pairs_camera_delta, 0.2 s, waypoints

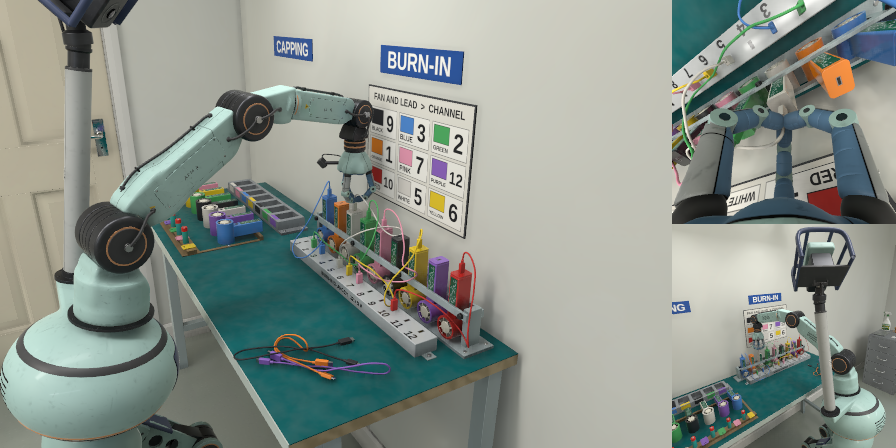R 52 -62 1515, 1 93 37, 51 -32 80, 0, tips 0 -8 131, 7 4 131, -8 5 131. Base. Camera 683, -1 -93 -37

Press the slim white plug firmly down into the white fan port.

position x=+0 y=+4 z=+2 rotation rx=-0.3 ry=-0.2 rz=+0.3 grip=+27 thumb thumb_x=+0 thumb_y=-15 thumb_z=+3 index index_x=+13 index_y=+8 index_z=+1 middle middle_x=-12 middle_y=+7 middle_z=+1 | base forward=+0 left=+0 turn_left=+0.0
